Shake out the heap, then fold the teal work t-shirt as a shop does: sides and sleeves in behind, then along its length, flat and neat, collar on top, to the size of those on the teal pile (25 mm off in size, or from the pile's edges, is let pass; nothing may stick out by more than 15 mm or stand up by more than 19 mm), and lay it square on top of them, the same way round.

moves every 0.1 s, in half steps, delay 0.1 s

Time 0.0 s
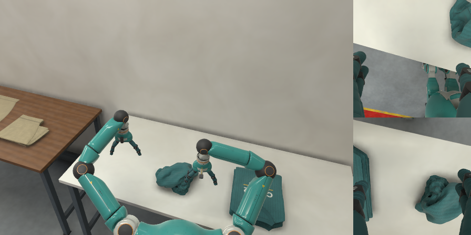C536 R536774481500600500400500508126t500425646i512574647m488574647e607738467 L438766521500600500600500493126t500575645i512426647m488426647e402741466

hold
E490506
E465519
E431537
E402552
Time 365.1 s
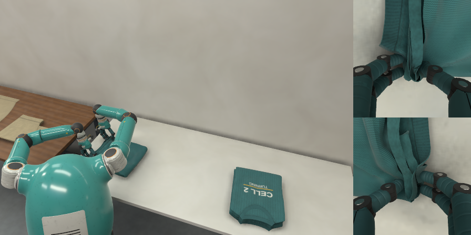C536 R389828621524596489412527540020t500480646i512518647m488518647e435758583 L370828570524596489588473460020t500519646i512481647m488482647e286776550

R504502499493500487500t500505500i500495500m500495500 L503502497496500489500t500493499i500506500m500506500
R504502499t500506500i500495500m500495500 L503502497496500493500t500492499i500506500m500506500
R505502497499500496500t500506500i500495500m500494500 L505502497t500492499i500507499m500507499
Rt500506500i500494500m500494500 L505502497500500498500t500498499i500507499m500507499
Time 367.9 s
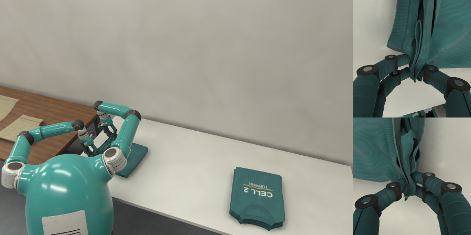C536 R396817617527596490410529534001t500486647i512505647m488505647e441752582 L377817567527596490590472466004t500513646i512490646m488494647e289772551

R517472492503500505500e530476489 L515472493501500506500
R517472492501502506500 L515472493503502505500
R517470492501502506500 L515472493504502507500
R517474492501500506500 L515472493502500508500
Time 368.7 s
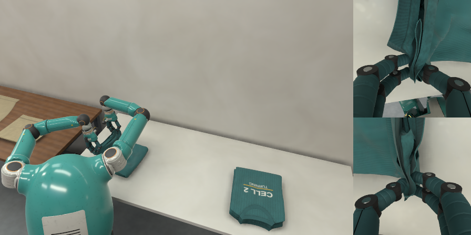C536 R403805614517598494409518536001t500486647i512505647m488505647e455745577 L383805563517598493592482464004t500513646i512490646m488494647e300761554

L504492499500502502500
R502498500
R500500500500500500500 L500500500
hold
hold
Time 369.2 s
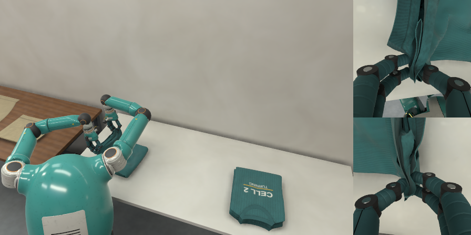C536 R404804614516598494409518536001t500486647i512505647m488505647e457744576 L384804563516599494592483463004t500513646i512490646m488494647e302759555

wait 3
R503492497500500502500 L503492497
R509484494501500504500 L507482494500500502500
R514472491503500505500 L512472491503500505500
R518466490503500505500 L516466490504500507500
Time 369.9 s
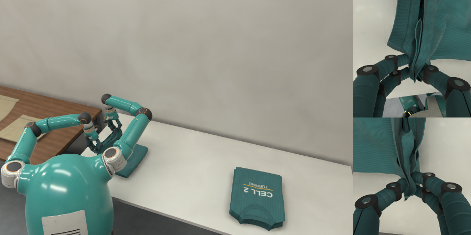C536 R405801613514599494408516536001t500487647i512505647m488505647e459743575 L384801562515599494592484463004t500513646i512490646m488494647e303758555

R518464490504502507500 L518462490502500508500
R518464490502502508500 L516464490502500508500
R518462490501500506500 L516464490504502507500
R518462490503500505500 L516462490504502507500
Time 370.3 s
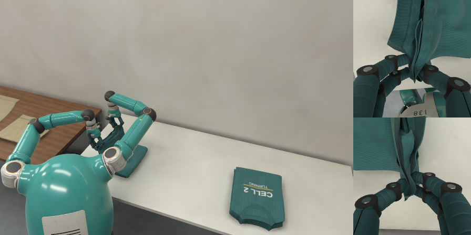C536 R409793611509600496408510538001t500487647i512505647m488505647e465741571 L388793560509600496592490463004t500513646i512490646m488494647e309751555

R518464490504500507500 L518462490501500506500
R518464490502502508500 L518462490503500505500
R518462490502502508500e522482479 L516464490504502507500
R518464490503500505500 L516464490502500508500e528452488
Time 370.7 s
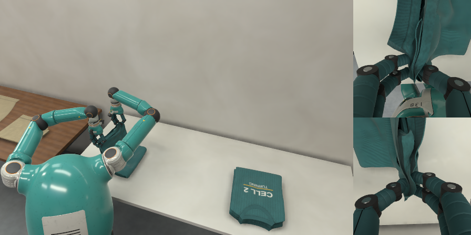C536 R412785609504600498408504538001t500487647i512505647m488505647e471738567 L392785558504600499592496462004t500513646i512490646m488494648e316744554

R515470493503500505500e512488487 L515470493501500506500e521450485
R509478496 L511478494e514464489
R505492497 L503492497500500502500e505486495
hold
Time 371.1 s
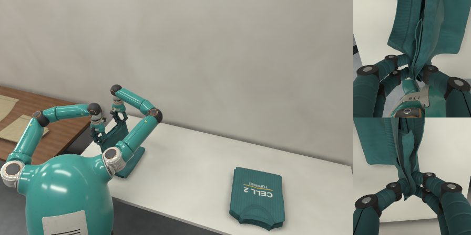C536 R415780607500600500408500539001t500487647i512505647m488505647e474736563 L394780557500600500592500462004t500513645i512490646m488494648e321735552

R500500500
hold
hold
R500496500 L500496500
R500480500502500502500e502502502 L500484500502500500500e501486496
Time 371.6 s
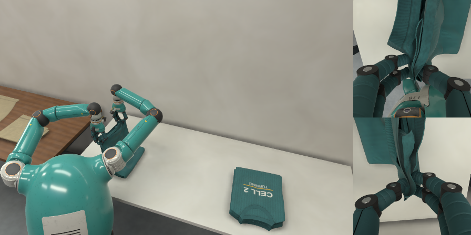C536 R415779607500600500408500538001t500487647i512505647m488505647e475735563 L394779557500600500592500462004t500513645i512490646m488494648e321734551

R502460498e501500504 L500466498e502468491
R502446498502500502500e495490505 L502450498502500500500e503454487
R500448500502500500500e493484504 L502450498502500502500e503452485
R500458500e494478499 L500458498e503460485
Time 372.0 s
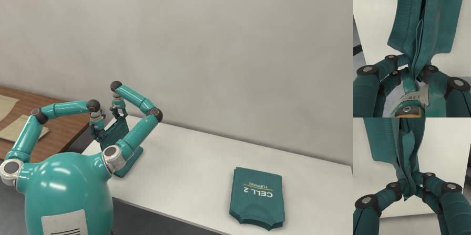C536 R415771607499600501408499538001t500487647i512505647m488505647e474735564 L394772557500600501592501462004t500513645i512490646m488494648e321728549

R500466500e495476495 L500466498e501464485
R500458500502500500500e492470493 L500458500e500452480
R500456498e492470491 L500458500502500500500e501450475
R502460498e490472490 L500462498e500454473
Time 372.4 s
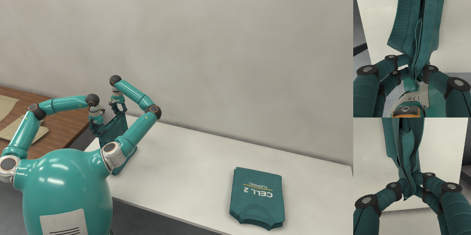C536 R415762607499600503408498538001t500487647i512505647m488505647e473729563 L395763557499600502592502462004t500513645i512490646m488494648e322718546

R500464500e485472487 L502464500e504454469
R498476502e481480486 L500472502498500498500e505458466
R499494506496500499500e479494490 L499488504496500499500e504474471
R499512506e482514500 L497506505494500499500e501496487
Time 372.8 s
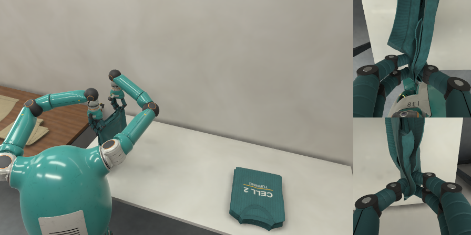C536 R415754607499600503408498538001t500487647i512505647m488505647e470723560 L395755556499600503592502462004t500513645i512490646m488494648e323708539

R499516504 Le498508500
hold
L500492500
hold
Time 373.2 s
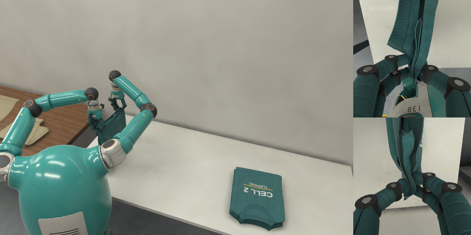C536 R415757608500600500408500538001t500487647i512505647m488505647e467726560 L394756557500600499592500462004t500513645i512490646m488494648e323708537

hold
hold
hold
hold
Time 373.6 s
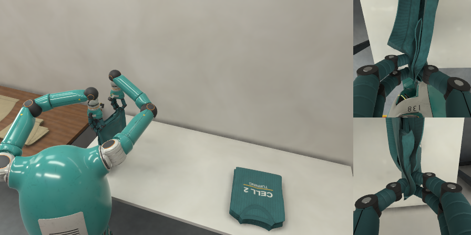C536 R415756607500600501408500538001t500487647i512505647m488505647e467725560 L394756557500600500592500462004t500513645i512490646m488494648e323708537

hold
hold
hold
R503488497501502504500 L500488498503502503500
R507476492502504508500e516482488 L499476496504502507500
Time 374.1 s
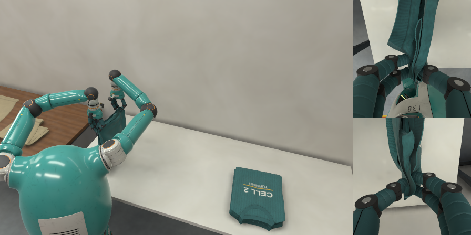C536 R415756607500600501408500538001t500487647i512505647m488505647e467725560 L394756557499600500592500461004t500513645i512490646m488494648e323708537

R508464490504506511500e526470480 L498466492506504511500
R508458488507506515500e531466475 L496460491507506515500e521456481
R505460487508506517500e533470475 L494460493508508517500e524446477
R502462489508508517500e530478475 L493462497508508517500e523444473
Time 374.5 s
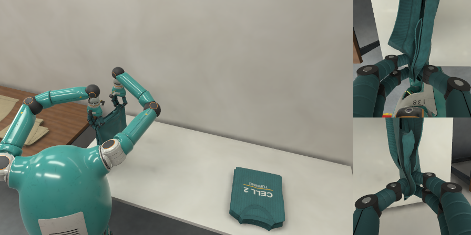C536 R417748606491599505410489542001t500487647i512505647m488505647e472720557 L393748556490599505590511458004t500513645i512490646m488494648e327702535

R500472492507510515500 L488470501507510515500e513454475
R496474493507512513500 L482474504509512512500e504462479
R492478493506514511500 L477478507508514510500e494468483
R489480494508514510500 L471480508508514510500e488466482
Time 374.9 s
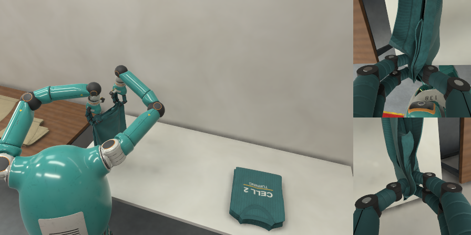C536 R416742604481597511415478548001t500487646i512505647m488505647e478717552 L390742557481597512585523452003t500513645i512490646m488494648e330692529

R487482495509514512500 L463482510508514510500e481472486
R483482495507514513500 L459482511507514513500e475480489
R481484498506514511500 L456484513507514513500e474484491
R481490498506514511500 L454488516508514510500e471478488
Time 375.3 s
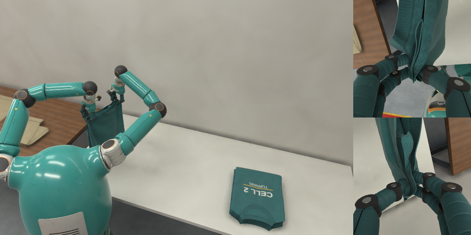C536 R413738603474595519423468556001t500487646i512505647m488505647e481716550 L382738559474595520577532445003t500512645i512490646m488494648e326686526

R483488495508514510500 L454488516508514510500e474470481
R483490495508514510500 L457488511506514511500e472476483
R481490496508514510500 L459490511506514509500
R481492496508514509500 L460492513508514509500
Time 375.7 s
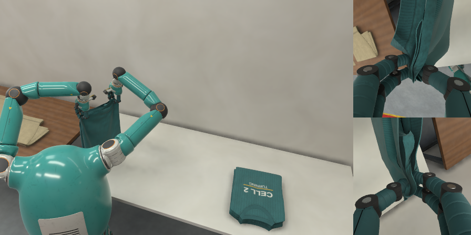C536 R408736603470591528432459561001t500487646i512505647m488505647e482716549 L372736562470591528568541439003t500512645i512490646m488493648e319681523

R480494494508514507500 L460494513508514507500
R478492492508514507500 L460494513508514507500
R478492492508514507500 L460494513508514507500
R478494492508514507500 L460494513508514507500
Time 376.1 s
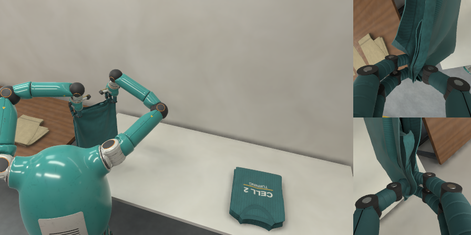C536 R404734602468588536442452565000t500488646i512505647m488505647e482715548 L363734566469588537559548435003t500512645i512491646m488494648e311679522

R476498493506514507500 L460494515508514507500
R476498493507514505500 L460496515507514505500
R476498491507514505500 L458496513505514505500
R476496491508514507500 L458498513506514507500
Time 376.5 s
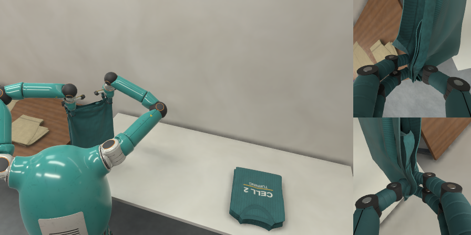C536 R399733600469584544451446569000t500488646i512505647m488505647e481715549 L354734569470584545549554432003t500512645i512491646m488494648e302679520

R474498491505514505500 L460498513508514507500
R474500491505516505500 L460500515507516505500
R473500489507516503500 L458500515505516503500
R473500489507516503500 L458500513504514501500
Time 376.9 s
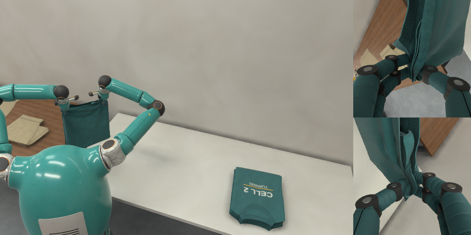C536 R393733598471581551461441571000t500488646i512505647m488505647e478714551 L345733572472581552539559429003t500512645i512491646m488494648e293680518

R473500489505516503500 L460498513506514501500
R473500487505516503500 L460500515505516503500
R471498488505516503500 L459500517505516503500
R471500490504514501500 L460500515505516503500
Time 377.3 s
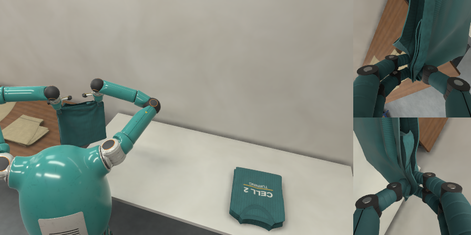C536 R387733596476578558471438573000t500488646i512505647m488505647e472713555 L337733575477578558530562427003t500512645i512491646m488494648e282683515

R476500491504512501500 L468500511504512501500
R484500491504508501500 L477498509504508501500
R493500495502504502500 L489498504
hold
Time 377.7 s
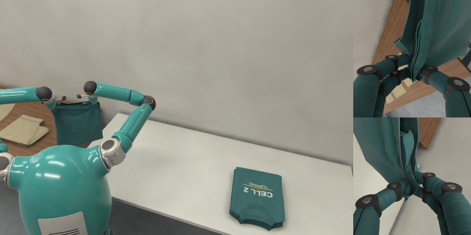C536 R382733594480576562477435573000t500488646i512505647m488505647e466712558 L330733578481576562523565427003t500512645i512491646m488494648e274686511

hold
L500500500
hold
L500500500
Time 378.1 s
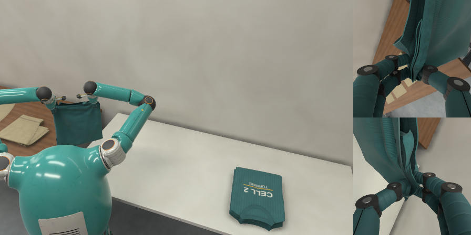C536 R382733594480576562477435573000t500488646i512505647m488505647e466712558 L330733578481576562523565427003t500512645i512491646m488494648e273686511

E508501
E532504
E562507
E585510
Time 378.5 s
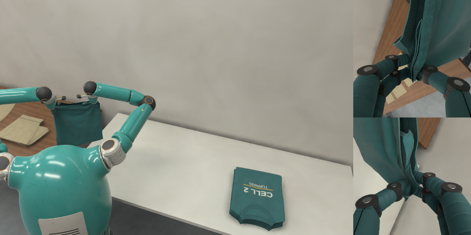C536 R382733594480576562477435573000t500488646i512505647m488505647e466712558 L330733578481576562523565427003t500512645i512491646m488494648e273686511

E589510
E569507
hold
hold
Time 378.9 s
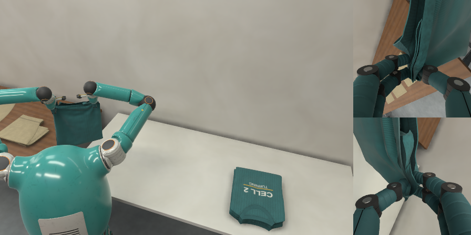C536 R382733594480576562477435573000t500488646i512505647m488505647e466712558 L330733578481576562523565427003t500512645i512491646m488494648e273686511

hold
hold
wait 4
B499498499
B498497499
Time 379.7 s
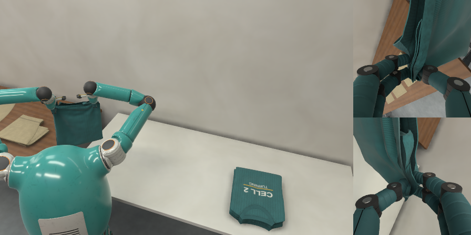C536 R382733594480576562477435573000t500488646i512505647m488505647e466712558 L330733578481576562523565427003t500512645i512491646m488494648e273686511

B497495498
B497493497
B496491497
B495490497
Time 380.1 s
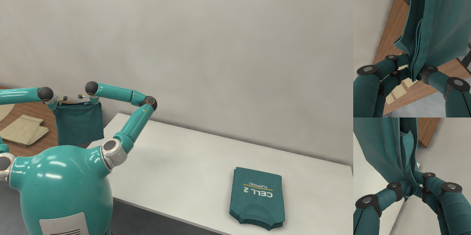C536 R385733593481576562478435573000t500488646i512505647m488505647e469712557 L333733578481576562523565427003t500512645i512491646m488494648e276686511

B493488496
R500498498 B492486495
B492484494
B492483493
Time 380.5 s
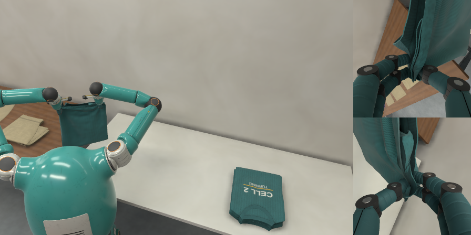C536 R392733592481576562479435573000t500488646i512505647m488505647e475712554 L340733577482576562522565427003t500512645i512491646m488494648e282686511

B491482493
B489480493
B488478492
B488477492
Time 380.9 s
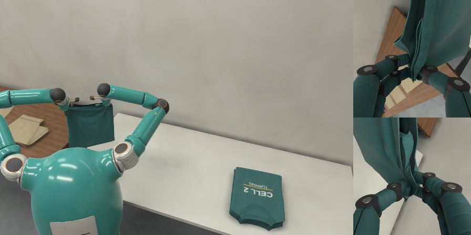C536 R404733590483576562480435574000t500488646i512505647m488505647e486712550 L351733576483576562521565427003t500512645i512491646m488494648e292686510

B487476491
B486474490
B486473490
B485472490
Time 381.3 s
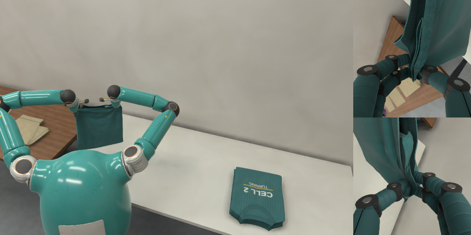C536 R419733586484576563482435574000t500488646i512505647m488505647e500712544 L366733573485576563519565426003t500512645i512491646m488494648e305686510

B484470489
B484469488
B483468488
B482467488
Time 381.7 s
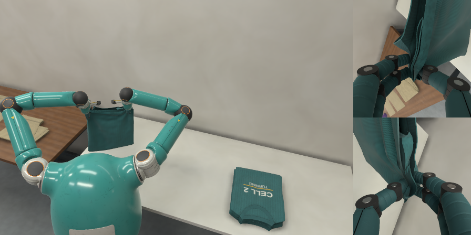C536 R437733580487576563485435575000t500488646i512505647m488505647e516712536 L383733569487576563516565425003t500512645i512491646m488494648e320686508

B482466488
L500498498500502500500 B482465487
B481464487
B480463486
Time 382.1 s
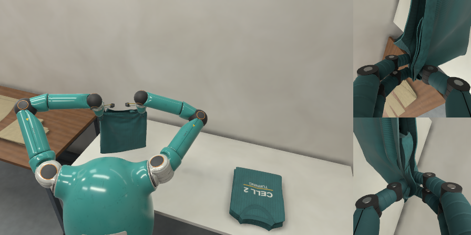C536 R457733574489576564488435575000t500488646i512505647m488505647e535712527 L403733565490576564513565425003t500512645i512491646m488494648e338686506

B480463486
B480462486
L500500500 B480462486
B479461486
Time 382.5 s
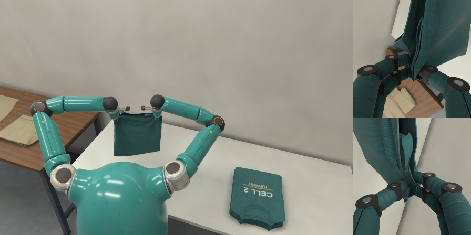C536 R479733565492576564491435576000t500488646i512505647m488505647e555712515 L425733559493576564509565424003t500512645i512491646m488494648e357686503

B479460485
B478460485
B478460485
B478460485
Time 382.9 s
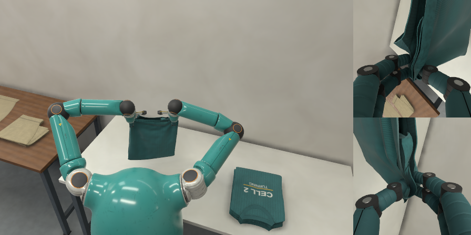C536 R502733556494576564494435576000t500488646i512505647m488505647e576712502 L448733552496576564506565424003t500512645i512491646m488494648e378686499

B479459485
B479459485
B478459485
B478459485
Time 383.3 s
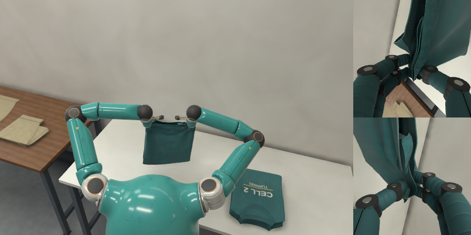C536 R526733545497576565498435576000t500488646i512505647m488505647e596712488 L471733543499576565503565424003t500512645i512491646m488494647e398686493

B478460485
B478460485
B479460485
B479460486
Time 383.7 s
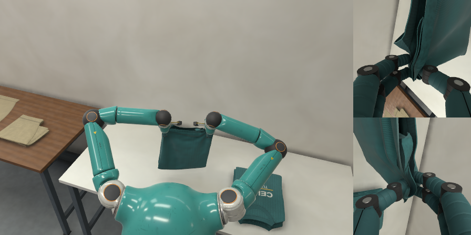C536 R548733532500576565501435576000t500488646i512505647m488505647e616712472 L494733533502576565499565424003t500512645i512491646m488494647e419686487

B479460486
B479461486
B480462486
B480463486
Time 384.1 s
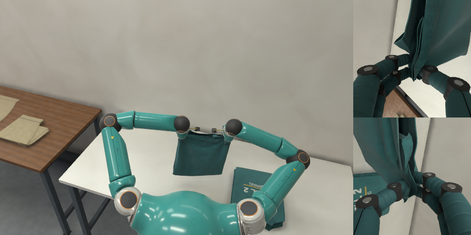C536 R570733520503576565504435576000t500488646i512505647m488505647e635712457 L516733523504576564496565424003t500512645i512491646m488494647e438686480

B481464486
B481464486
B481465487
B482466488
